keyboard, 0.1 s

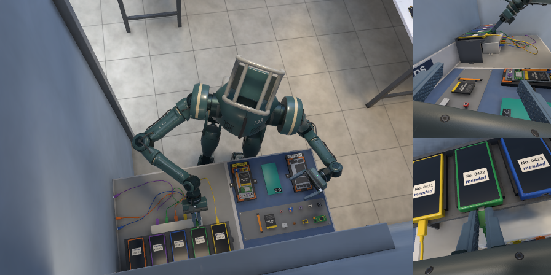R 31 1527 113, 13 65 -75, -99 0 -17, 11. L 523 1515 276, -90 7 -44, -39 35 85, 110. Base. Camera 2515, 5 94 33, 100 -5 0

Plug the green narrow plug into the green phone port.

R> x11
